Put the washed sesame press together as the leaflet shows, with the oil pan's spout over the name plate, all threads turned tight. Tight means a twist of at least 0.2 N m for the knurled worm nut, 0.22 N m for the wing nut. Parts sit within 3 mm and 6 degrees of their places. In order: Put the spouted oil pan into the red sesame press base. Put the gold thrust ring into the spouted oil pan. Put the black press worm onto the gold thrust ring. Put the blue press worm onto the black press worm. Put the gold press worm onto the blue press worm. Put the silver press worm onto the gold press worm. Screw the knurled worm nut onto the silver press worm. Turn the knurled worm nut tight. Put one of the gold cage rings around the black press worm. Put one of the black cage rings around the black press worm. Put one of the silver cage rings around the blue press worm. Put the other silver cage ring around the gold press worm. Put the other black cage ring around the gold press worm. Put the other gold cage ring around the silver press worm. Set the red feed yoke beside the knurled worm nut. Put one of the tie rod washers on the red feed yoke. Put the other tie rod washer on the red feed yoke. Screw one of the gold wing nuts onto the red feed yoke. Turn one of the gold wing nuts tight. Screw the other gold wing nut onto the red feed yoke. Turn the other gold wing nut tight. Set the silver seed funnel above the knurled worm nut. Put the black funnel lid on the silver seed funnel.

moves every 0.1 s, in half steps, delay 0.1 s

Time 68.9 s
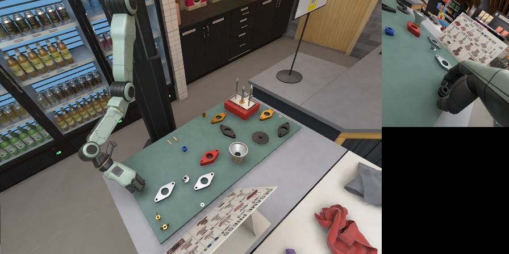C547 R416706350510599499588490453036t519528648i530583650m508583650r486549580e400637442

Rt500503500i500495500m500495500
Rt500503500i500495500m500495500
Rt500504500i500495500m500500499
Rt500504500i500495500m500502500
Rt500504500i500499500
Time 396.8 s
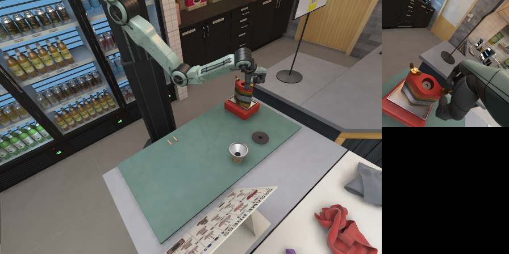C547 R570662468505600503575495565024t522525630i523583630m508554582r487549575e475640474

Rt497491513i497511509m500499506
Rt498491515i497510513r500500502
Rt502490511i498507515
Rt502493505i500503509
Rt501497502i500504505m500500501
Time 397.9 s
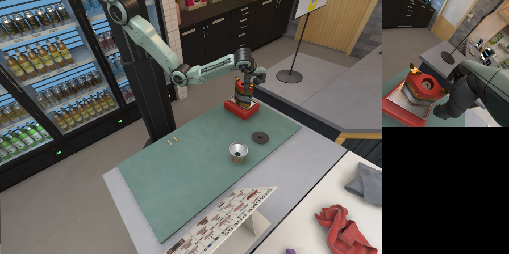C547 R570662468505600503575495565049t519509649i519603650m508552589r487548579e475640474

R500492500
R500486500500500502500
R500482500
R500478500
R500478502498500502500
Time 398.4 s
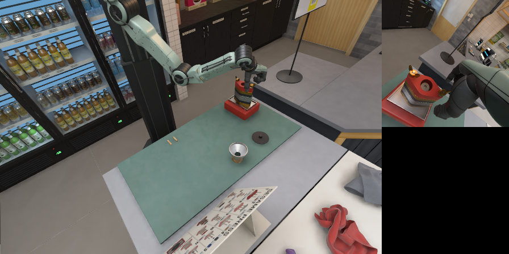C547 R570659468504600503576495565049t519510649i519603650m508552590r487548579e476639474

R500476502
R500476500
R500476500498500502500
R505480505
R514486512
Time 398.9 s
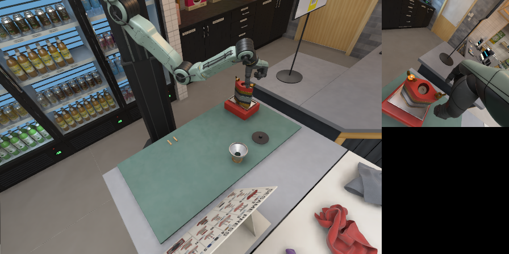C547 R570653468503600502576497565049t519510649i519603650m508552590r487548579e478636473

R520492517500500502500
R523496521498500502500
R525498525
R525500525
R525498523500500500500
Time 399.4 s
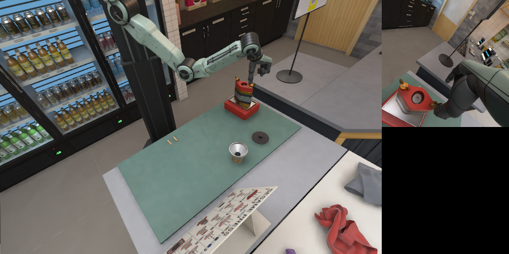C547 R575651473501600501576499565049t519510649i519603650m508552590r487548579e483633475

R523500523
R521506521498500500500
R516516516
R509522509500500500500
R502526502
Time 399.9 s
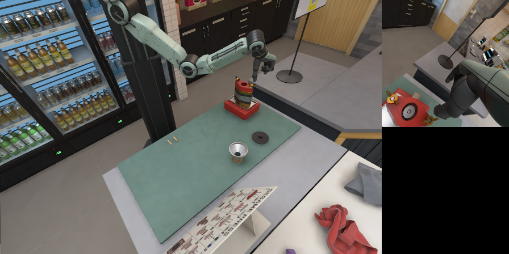C547 R581652479500600500576500566049t519510649i519603650m508552590r487548579e487630478

R500518488
R500506472500498500500
R496498466500496498500
R488500467500496498500
R476502473500496500500t498497500
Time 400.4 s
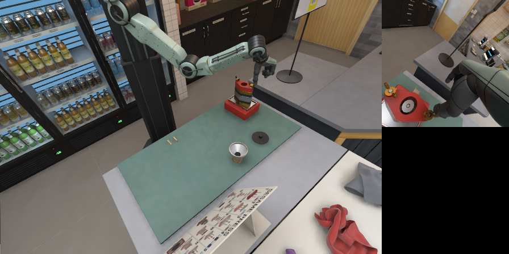C547 R582656475500600500575500567047t521512649i519603650m508552590r487548579e486630476

R467502480500494502500t497496500
R463502495t498494500
R463502511500496500500
R471500524500496500500t502495500
R480500533500496500500
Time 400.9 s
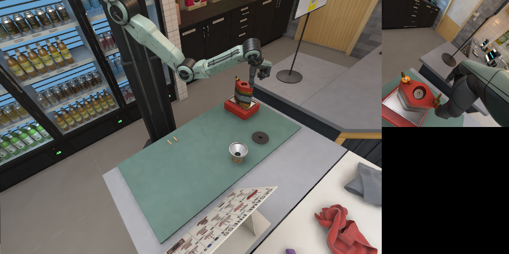C547 R574656472500600500572500570049t516510649i519603650m508552590r487548579e482634475

R495500535500496502500t504499500
R509500535500496502500t504501500
R520500528500496500500t504503500
R529500520500496500500t503505500
R533498508500496500500t502506500
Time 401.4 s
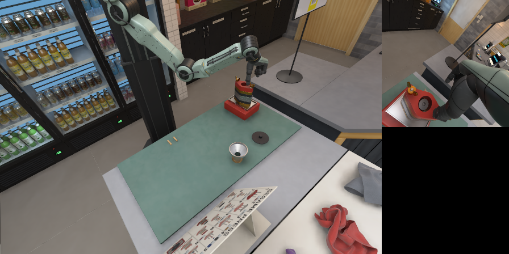C547 R573657480500600500569500573055t520503648i519603650m508552590r487548579e482635479

R531500494500496500500t500507500
R525500478t498507500
R518500469500496498500t497506500
R505500465500494498500t495504500
R491500465t494501500
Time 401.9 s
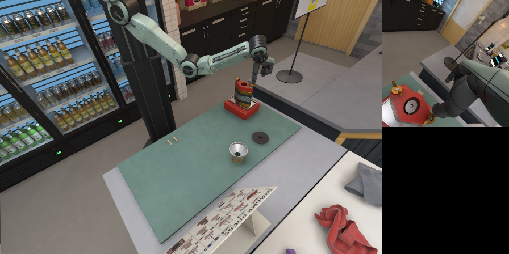C547 R581657478499600500566501575047t524512649i519603650m508552590r487548579e488628477

R478500471500496500500t494498500
R467502480502494500500t495495500
R463502493t498493500
R462502505500496500500t500492500
R468500520t502493500
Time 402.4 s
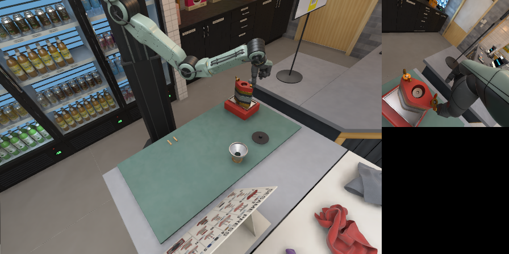C547 R575657472500600500563500578045t515514648i519603650m508552590r487548579e485631474

R478500531500496502500t504495500
R487500526500496502500t505498500
Rt506500500
Rt505502500
Rt504504501
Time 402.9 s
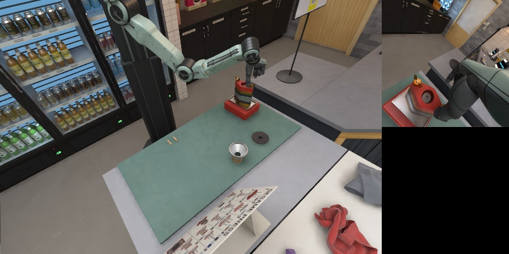C547 R570657477500600500561500580054t518505648i519603650m508552590r487548579e482634476

Rt502505501
R504500512
R510500527500498500500t500505500
R518500530500496500500t500506500
R527500521500496500500
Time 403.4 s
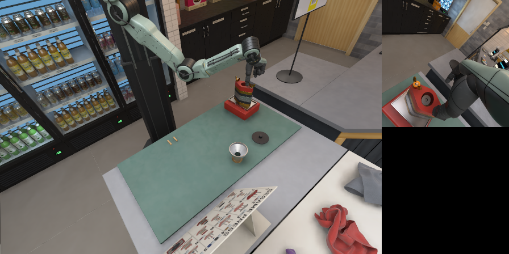C547 R571657480500600500560500580052t521506649i519603650m508552590r487548579e482634477

R531500508500496500500t499506500
R534498496500496498500
R528500482500496498500t497504500
R518500471500496500500t496502500
R505500465500496498500t495500500
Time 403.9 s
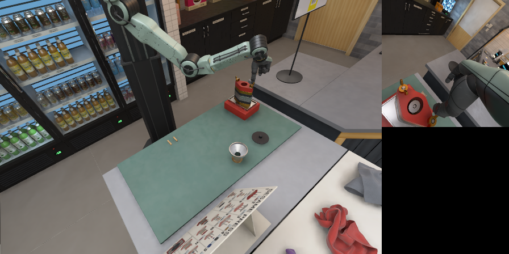C547 R579657481500600500557500582046t523513649i519603650m508552590r487548579e488628477

R493500465500494498500t495497500
R480500470t496495499
R469500478500496500500t497493499
R462502491500496500500t500492499
R462502505500496500500t502493500
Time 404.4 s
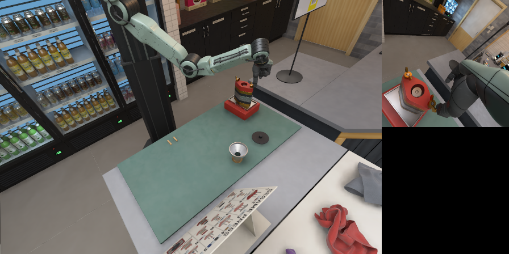C547 R576657473500600500553500585045t516514648i519603650m508552590r487548579e488627473

R468500518500496502500t503495500
R478500529500496502500t504497501
R488500534500496500500t505499501
R501500536500496500500t506501501
R514500532500496502500t506504501
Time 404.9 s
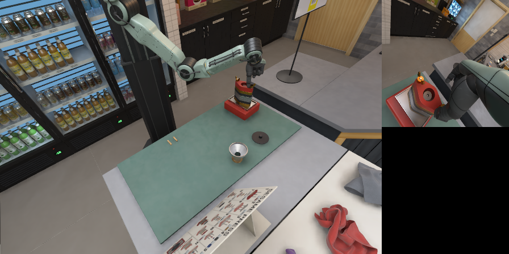C547 R569657478501600500550500587055t517504648i519603650m508552590r487548579e483633476

R525500523500496502500t504506500
R532500512502496500500t502507500
R534500499502496498500t500507500
R528500484500496498500t498506500
R521498473500496500500t496504500
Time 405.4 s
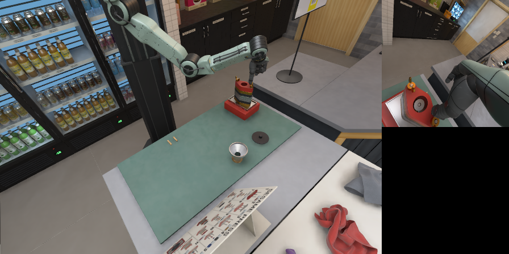C547 R575657483500600500547500589051t525508649i519603650m508552590r487548579e488628477

R510500466500496500500t495502500
R497502464500496498500t494500500
R484504468500496498500t494497500
R472502473500494500500t495494500
R464502487t498492500
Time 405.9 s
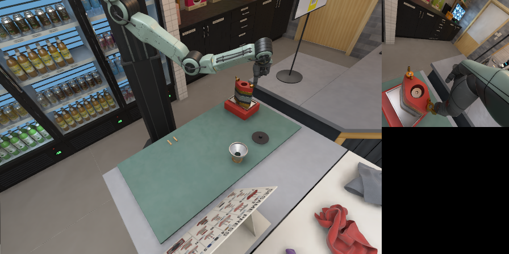C547 R577657476500600500543500590042t520516649i519603650m508552590r487548579e490624473

R460504499500496500500t501492500
R464504515500496500500t503493500
R473502526500496502500t505496500
R486502534500496502500t506498500
R499502536500496502500t505501501
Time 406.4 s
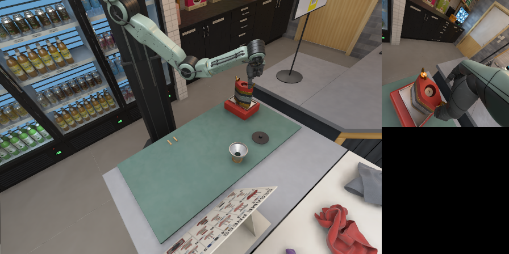C547 R568658477500600500540500592053t517505648i519603650m508552590r487548579e485630474

R512500533500496500500t503504501
R524500525500496500500t501506501
R530502514500496500500t500507500
R534502501500496500500t499507500
R530500486500496500500t497507500
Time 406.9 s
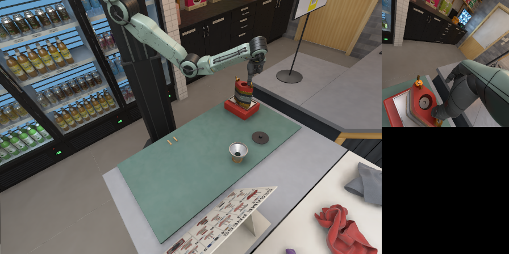C547 R572658484500600500536500593053t524505649i519603650m508552590r487548579e488628478

R523500475500496498500t496505500
R516502472500502498500t495503500
R508502471500512500500t494500500
R510500468500538500500t495497500
R515502464500568498500t496495499
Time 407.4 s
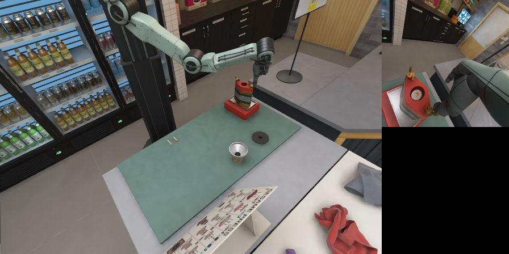C547 R578658479499600500538500593043t522515649i519603650m508552590r487548579e492622475

R510500472500560498500t498493499
R500500486t499492499
R497502494500506498500t501491500
R497502496t501491500
Rt502491500
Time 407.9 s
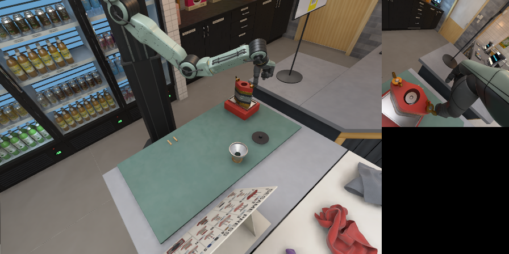C547 R580658474500600500569500573045t518514648i519603650m508552590r487548579e486629475

Rt502491500
R496502486500524500500t503491500
R498502470500556502500t503491500
R493502465502570500500
R488502467500568498500t502490499
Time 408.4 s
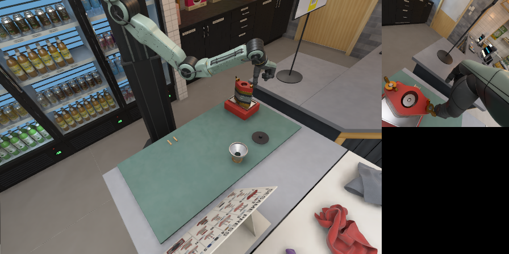C547 R581658471499600500582501558047t520511649i519603650m508552590r487548579e484632476

R482502472500564500500
R481502476500562500500t502487499
R482502484500542500500t503485499
R483504494500518500500t503483499
Rt503481499
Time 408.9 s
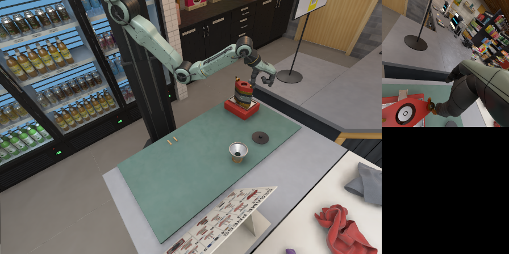C547 R580658464500600501600500506042t518516648i519603650m508552590r487548579e477640480

Rt503479499
Rt503478499
Rt503477499
Rt503477498
R481504496500520500500t502477497
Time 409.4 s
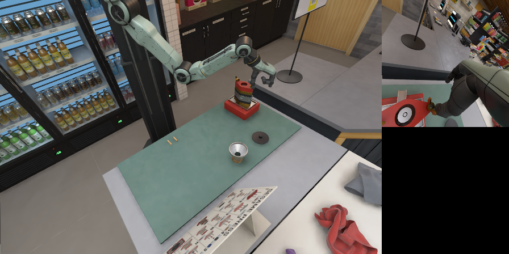C547 R580658464500600500600500504045t519514649i519603650m508552590r487548579e477640480

R474504489500546500500
R470504486500558500500t503477497
R470504486498560500500t502476497
R473504494498544500500t502475496
R478504503
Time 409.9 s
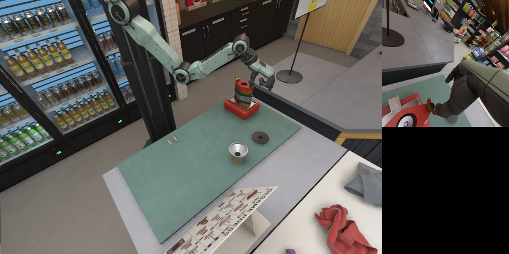C547 R578658459500600500594500466044t518515649i519603650m508552590r487548579e475642484

R485504510500504500500t501477496
Rt500480497
Rt501483497
Rt504484498
R487506508500502500500t507484498
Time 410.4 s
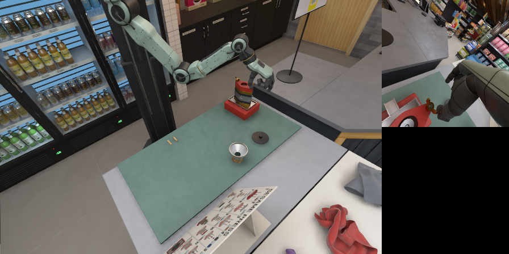C547 R577658459500600500591500459046t514513646i519603650m508552590r487548579e474643485

R480506503500528500500t506483499
R471506498500560502500t506483499
R474506501500554500500
R483504510498524500500
hold
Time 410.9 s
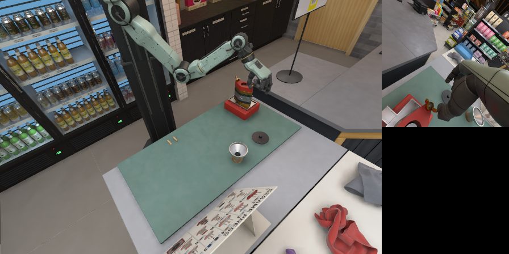C547 R574658456501600501575500434043t514516645i519603650m508552590r487548579e474643488

hold
hold
hold
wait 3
R496506517500496500500
R496506517500490500500
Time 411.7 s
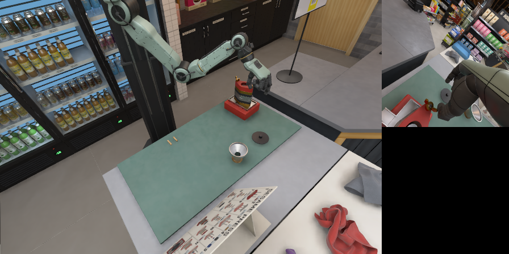C547 R574658456500600500574500432042t514517645i519603650m508552590r487548579e475643488

hold
R494506515
R494506515500500500500t504481499
Rt505481500
Rt509480500
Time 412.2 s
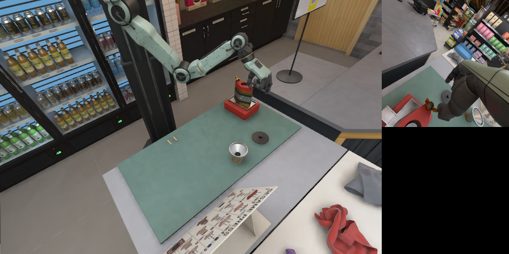C547 R574658457500600500577500437042t514517645i519603650m508552590r487548579e474643488

Rt506480500
R493506511
R499506506500498500500t506481499
R506502499500494500500
R510484497500494500500t506483499
R507464495500494500500t504487499
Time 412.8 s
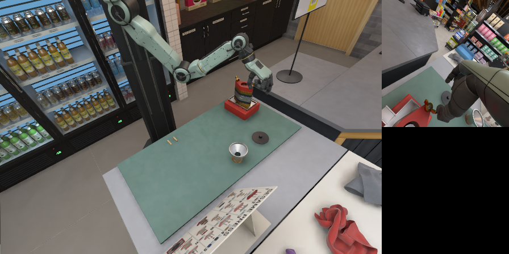C547 R575658456500600500579500439048t515511646i519603650m508552590r487548579e475643487

R504462499t506491499
R500470500t504500501
R500484500t500509503
R500494498t498511503
hold
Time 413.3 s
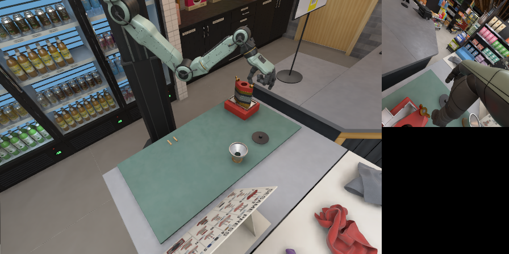C547 R577650455500600500581500441058t521501646i519603650m508552590r487548579e479639486

Rt499504501
hold
Rt500498501i501503500m500500504
Rt500491501i505511501m499506525
Rt500484500i508518500m498532550
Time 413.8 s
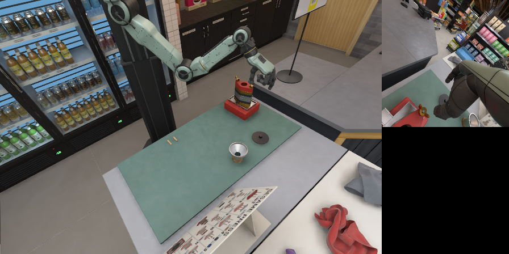C547 R576650455500600500581500441051t519508649i519604650m508552591r487548579e479639485

Rt500482499i507516499m499560551
Ri507510498m500563530
Ri504504499m503538507
Rm502518500
hold
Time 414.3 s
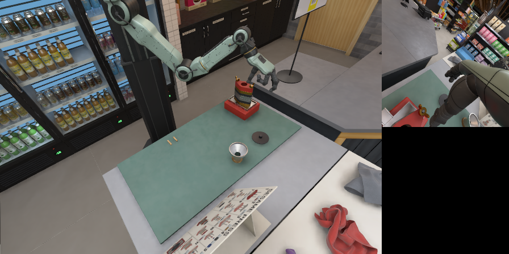C547 R576650455500600500581500441115t519488648i530625649m507619650r487548579e479639485

hold
R494504489t500505501i500498501m500498500
R486512474500502500500t500508501i500495501m500495500
R473522449i500495501
R462530430500502500500t500503500i500495500m500495500
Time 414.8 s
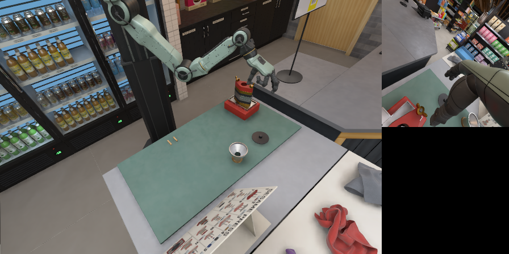C547 R575652452500600500580500441111t519493649i531622650m508623650r487548579e478640484

R457536419502504500500t500499500i500498500m500501500
R456538415t500504501m500498500r500500499
R456538415500504500500t500501500r500500501
R455538417498504500500m500499500r500500501
R455538417498504500500t500503500i500498500m500499500r500500499
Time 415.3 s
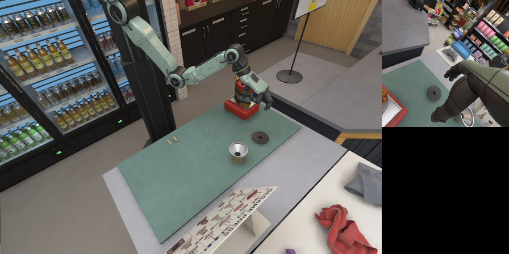C547 R564661431500600501579501438103t519497649i531618650m508619650r487548579e468645476

R454538415500504498500t500509501i500495500m500496500r500500496
R454538413500504498500t500510501i500495500m500495500
R454538415500504500500t500495500i500501500m500499500r500500502
R456538415498504500500t500491499
R457538417498504500500
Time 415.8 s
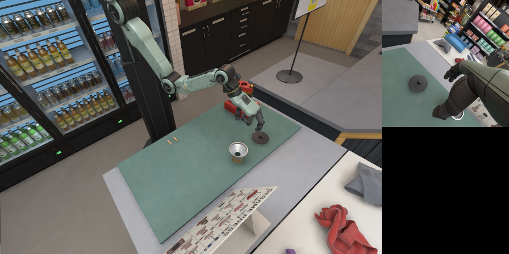C547 R551672407500600501577501436092t519503650i530614650m508615650r487548577e460647468

R457536421500504500500
R460530425
R470524443498502500500
R481516466
R492506487498502498500
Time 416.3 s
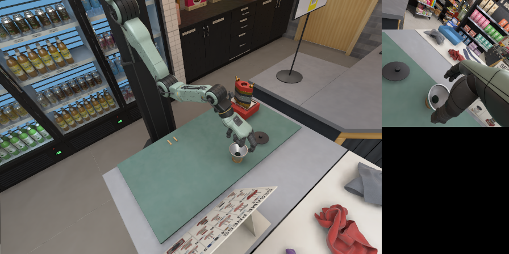C547 R540681386500600501575501434102t519495649i530617650m508616650r487548580e455646460

hold
hold
hold
hold
R502510500
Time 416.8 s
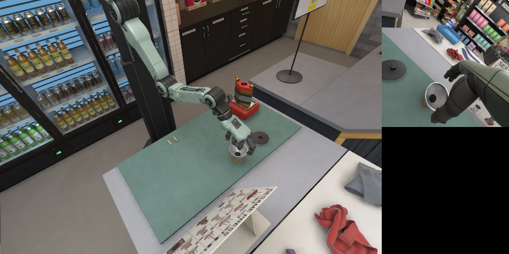C547 R540682384500600500574500433102t519495649i530617650m508616650r487548580e455646460

R502520502
R500534502
R500540500
R500536500
R500522500500500500500
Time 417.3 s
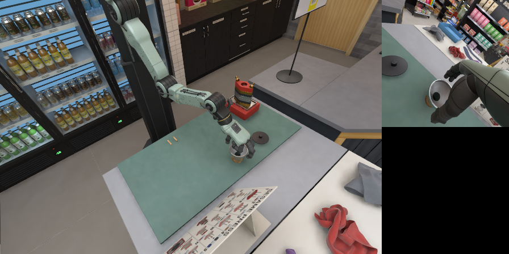C547 R540690384500600500574500433102t519495649i530617650m508616650r487548580e454647461

R500510500
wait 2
Rt500501500m500498500
Rt500505500i500497500m500495500
hold
Rt500504500i500497500m500495500
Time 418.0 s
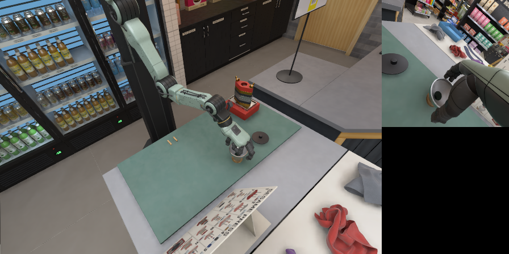C547 R540692384500600500574500433099t520497649i530616650m508614650r487548580e454647461

Rt500504500i500497500m500495500
Rt500504500i500497500m500495500
Rt500504500i500497500m500495500
Rt500504500i500497500m500495500
Rt500504500i500497500m500501500
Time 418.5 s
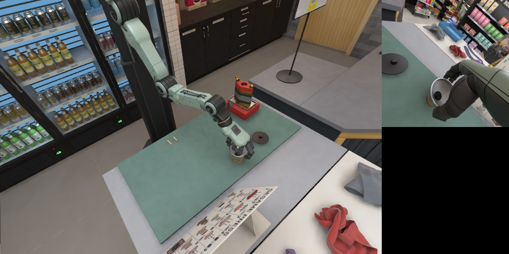C547 R540692384500600500574500433084t520505649i530609650m508606650r487548580e454647461

Rt500499500i500497500m500501500
Ri500497500
Ri500497500
Ri500497500
Rt500503500i501500500m500498500
Rt500511500i500497500m500495499r500500497
Rt501519500i499493500m500491499r500500496
Rt501519500i499491500m500491499
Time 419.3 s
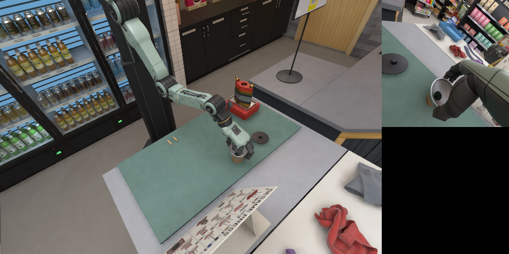C547 R540692384500600500574500433082t519505649i531606650m508606650r487548579e454647461

Rt501520499i499489500m500489499r500500496
hold
Rr500500497
Rr500501497
R500498500
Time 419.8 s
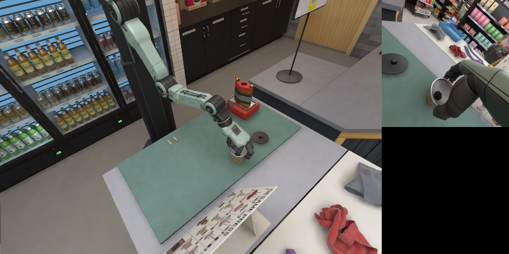C547 R540692384500600500574500433079t520507649i531605650m508605650r487548573e454647461

R500484500r500501497
R500464502
R503436510r500501497
R505418524500498500500
R509424541500488500500
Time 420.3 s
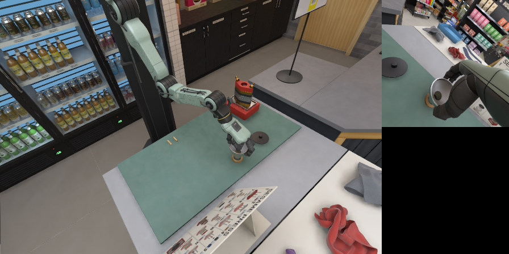C547 R540685385500600500574500433079t520507649i531605650m508605650r487550569e454647461

R512440559500476502500r500502499
R516446577502470502500
R520446586502468502500
R520446590500468502500
R520446592502468500500
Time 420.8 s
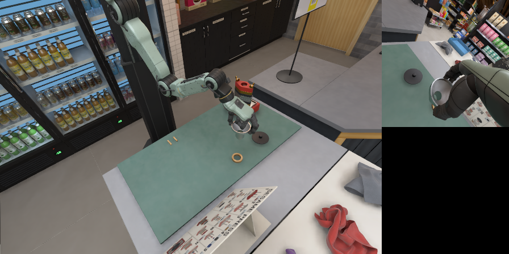C547 R544667403500600500587500450079t520507649i531605650m508605650r487552567e457647464

R520446592502468500500
R518446590502470502500
R520444592502470502500
R520444592502468500500
R520446592502468500500
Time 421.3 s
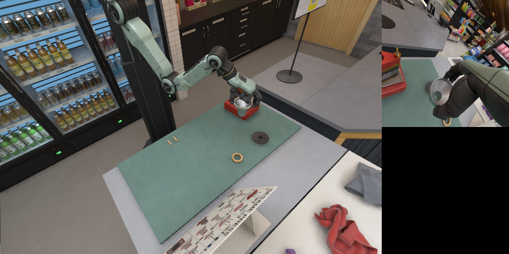C547 R549652428500600499597500477079t520507649i531605650m508605650r487552567e462646468

R520448590502468502500
R519452582502466502500
R516460577502464502500
R517466582502468500500
R520470592502472500500
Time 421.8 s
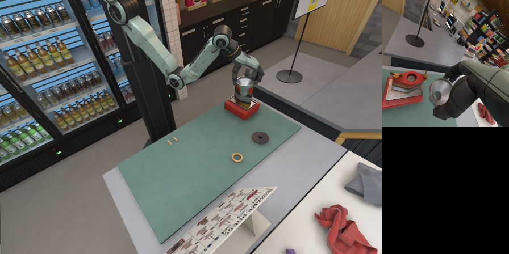C547 R555639451500600499600500509079t520507649i531605650m508605650r487552567e471642472

R521476596502474500500
R520486592502474500500
R515492569502480500500
R509496541502486500500
R502498518
